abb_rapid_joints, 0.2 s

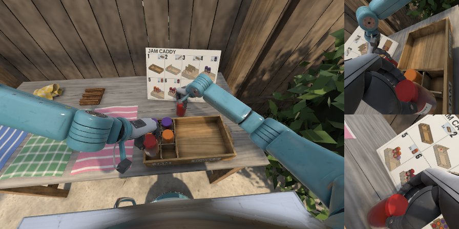R joints 51 20 -51 83 30 -67 27, 582 -94 891, 0 0 -100, 95 33 0, 43, tips 15 17 124, 21 74 125, 4 75 125. L joints 104 38 -116 143 39 -58 76, 328 59 985, 0 0 -100, -70 72 0, 43, tips 15 -17 124, 22 -74 125, 4 -75 126. Torso joints 349. Base. Camera 129 -6 1396, 60 -5 -80, -8 -100 0
T_ROB_R: MoveAbsJ [50.7,19.5,-50.6,82.8,29.5,-67.0,26.7], vmax, fine, tool0;
T_ROB_R: g_MoveTo 42.9;
T_ROB_R: Set_thumb [15.5,16.5,124.4];
T_ROB_R: Set_index [21.4,74.0,125.5];
T_ROB_R: Set_middle [4.2,74.8,125.1];
T_ROB_L: MoveAbsJ [103.6,37.9,-116.0,142.5,39.1,-57.6,76.1], vmax, fine, tool0;
T_ROB_L: g_MoveTo 42.9;
T_ROB_L: Set_thumb [14.8,-16.6,124.5];
T_ROB_L: Set_index [21.7,-74.2,125.4];
T_ROB_L: Set_middle [3.8,-74.8,125.7];
Set_torso [348.6];
Set_base [0.0,0.0,0.0];

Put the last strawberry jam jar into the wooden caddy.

T_ROB_R: MoveAbsJ [50.8,19.6,-50.6,82.9,29.6,-67.0,26.7], vmax, fine, tool0;
T_ROB_R: g_MoveTo 28.3;
T_ROB_R: Set_thumb [18.3,51.0,114.7];
T_ROB_R: Set_index [20.2,51.1,119.4];
T_ROB_R: Set_middle [4.7,62.8,121.9];
T_ROB_L: MoveAbsJ [102.1,37.3,-117.5,141.6,36.4,-57.1,76.9], vmax, fine, tool0;
T_ROB_L: g_MoveTo 28.0;
T_ROB_L: Set_thumb [17.7,-52.2,114.4];
T_ROB_L: Set_index [20.5,-52.3,119.4];
T_ROB_L: Set_middle [4.3,-62.4,121.7];
Set_torso [347.2];
Set_base [0.0,0.1,0.0];
